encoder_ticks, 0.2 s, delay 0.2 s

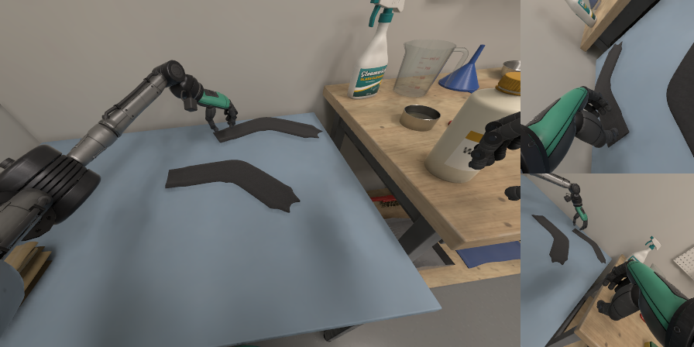R joints 110 99 -72 141 100 -55 12, 411 -213 1032, 22 15 -96, 79 55 26, 30, tips 15 24 124, 21 69 125, 4 69 125, -13 70 122, -28 72 109. L joints 79 40 -49 58 80 -65 -47, 712 298 868, 17 10 -98, -64 77 -4, 36, tips 15 -21 124, 21 -72 126, 4 -73 125, -13 -73 121, -28 -74 109. Torso joints 173. Base. Head 14 33. Camera 180 22 1217, 68 20 -71, 24 -97 -5
3295,3170,1232,3654,3181,1423,2187,30,15,24,124,21,69,125,4,69,125,-13,70,122,-28,72,109,2951,2505,1492,2712,2962,1304,1512,36,15,-21,124,21,-72,126,4,-73,125,-13,-73,121,-28,-74,109,173,0,0,2048,2207,2422

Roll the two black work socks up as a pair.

3296,3171,1232,3655,3182,1423,2187,30,15,24,124,21,69,125,4,70,125,-13,70,122,-27,73,109,2987,2426,1507,2504,2987,1316,1345,36,15,-22,124,21,-73,125,4,-73,125,-13,-73,121,-28,-75,109,173,0,0,2048,2207,2422
